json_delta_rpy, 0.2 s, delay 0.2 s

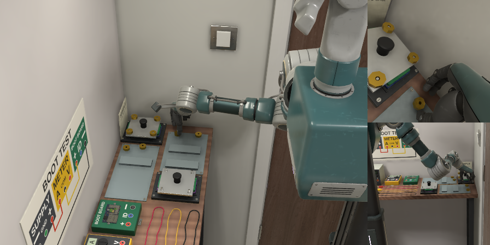R 386 -567 30, 0 -2 -100, 26 -97 2, 34, tips 15 22 125, 23 72 125, 7 71 125, -10 40 66, -21 39 59. Base. Camera 290 770 1108, 4 -78 -62, -100 -5 0

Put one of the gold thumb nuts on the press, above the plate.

{"arm": {"position": {"x": 0.7, "y": -0.1, "z": -5.3}, "rotation": {"roll": 0.1, "pitch": -0.4, "yaw": -0.5}}}
